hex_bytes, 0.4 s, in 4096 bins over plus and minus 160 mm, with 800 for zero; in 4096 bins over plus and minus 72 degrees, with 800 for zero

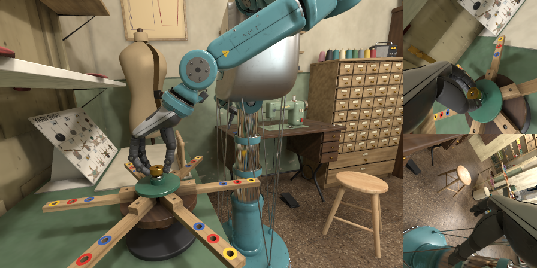R 215 250 1152, -3 96 -28, 100 4 3, 96, tips 15 -12 123, 21 106 124, 4 106 125. L -107 164 385, 0 100 0, 100 0 -5, 25, tips 15 -26 125, 24 -67 126, 6 -66 125. Base. Camera 329, -1 24 97, 100 5 0

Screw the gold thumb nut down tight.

8008008008008008000008008008008008008008008008008057FF7FE8027FC7CAA8C8008598058027B18047FF7B2802800800800
